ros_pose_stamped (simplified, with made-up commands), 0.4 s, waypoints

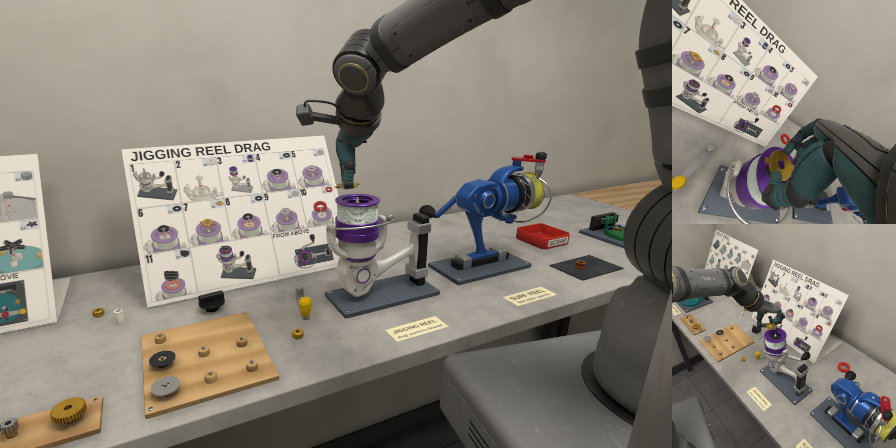R 459 226 220, 0 1 -100, 98 -19 0, 17, tips 14 18 91, 14 58 92, 5 36 57. Base. Camera -198 400 390, 92 -22 -33, -23 -97 -1
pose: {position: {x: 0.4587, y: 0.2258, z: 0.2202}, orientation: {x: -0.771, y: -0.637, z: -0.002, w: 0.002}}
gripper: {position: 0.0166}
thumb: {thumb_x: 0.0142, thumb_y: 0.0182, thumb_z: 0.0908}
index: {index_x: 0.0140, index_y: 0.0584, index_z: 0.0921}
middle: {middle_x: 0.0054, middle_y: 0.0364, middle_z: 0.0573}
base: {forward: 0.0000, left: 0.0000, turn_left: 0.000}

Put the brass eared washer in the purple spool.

pose: {position: {x: 0.4677, y: 0.2057, z: 0.2052}, orientation: {x: -0.801, y: -0.599, z: -0.001, w: 0.001}}
gripper: {position: 0.0021}
thumb: {thumb_x: 0.0138, thumb_y: 0.0199, thumb_z: 0.0897}
index: {index_x: 0.0143, index_y: 0.0538, index_z: 0.0906}
middle: {middle_x: 0.0054, middle_y: 0.0364, middle_z: 0.0572}
